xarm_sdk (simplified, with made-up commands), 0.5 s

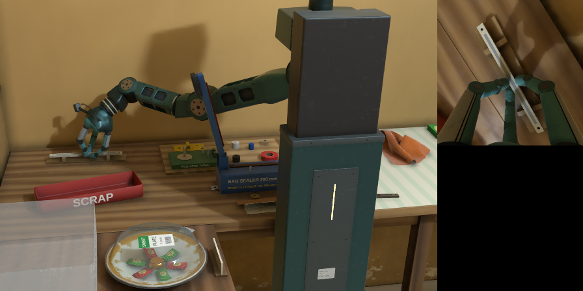R 392 607 27, 3 34 -94, 44 -85 -30, 12, tips 0 -11 151, 17 10 153, -11 6 152. Base. Camera -1464 527 834, 90 -17 -39, -17 -98 1
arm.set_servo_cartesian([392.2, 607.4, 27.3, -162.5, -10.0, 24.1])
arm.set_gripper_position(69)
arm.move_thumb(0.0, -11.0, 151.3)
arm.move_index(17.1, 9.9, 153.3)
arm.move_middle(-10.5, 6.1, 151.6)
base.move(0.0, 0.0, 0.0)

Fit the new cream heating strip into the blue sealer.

arm.set_servo_cartesian([392.0, 606.1, 37.5, -162.6, -9.8, 24.1])
arm.set_gripper_position(0)
arm.move_thumb(0.0, -7.4, 149.6)
arm.move_index(5.1, 4.9, 148.3)
arm.move_middle(-4.6, 6.1, 150.2)
